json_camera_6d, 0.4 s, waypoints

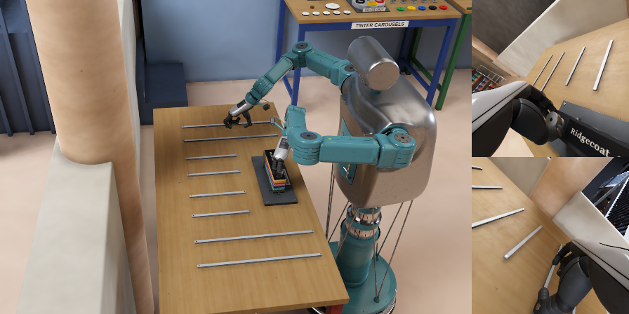R 8 -125 2207, -2 79 61, -99 7 -13, 32, tips 15 14 109, 16 79 110, 6 43 74. L 165 51 1945, -3 79 61, 36 -56 75, 22, tips 15 -28 124, 21 -66 125, 4 -66 125. Base. Camera 1333, 2 -79 -61
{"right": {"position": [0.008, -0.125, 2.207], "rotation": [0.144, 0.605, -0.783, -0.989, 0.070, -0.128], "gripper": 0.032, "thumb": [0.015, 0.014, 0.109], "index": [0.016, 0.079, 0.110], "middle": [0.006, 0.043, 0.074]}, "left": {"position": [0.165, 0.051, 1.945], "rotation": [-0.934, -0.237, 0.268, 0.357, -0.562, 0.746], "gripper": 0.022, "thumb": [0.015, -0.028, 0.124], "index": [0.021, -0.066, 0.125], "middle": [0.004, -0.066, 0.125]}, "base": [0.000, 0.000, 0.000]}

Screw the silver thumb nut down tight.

{"right": {"position": [0.008, -0.125, 2.207], "rotation": [0.144, 0.605, -0.783, -0.989, 0.069, -0.128], "gripper": 0.032, "thumb": [0.015, 0.014, 0.109], "index": [0.015, 0.080, 0.110], "middle": [0.006, 0.043, 0.074]}, "left": {"position": [0.166, 0.050, 1.946], "rotation": [-0.572, -0.514, 0.640, 0.820, -0.330, 0.468], "gripper": 0.007, "thumb": [0.016, -0.036, 0.122], "index": [0.021, -0.059, 0.123], "middle": [0.004, -0.061, 0.123]}, "base": [0.000, 0.000, 0.000]}
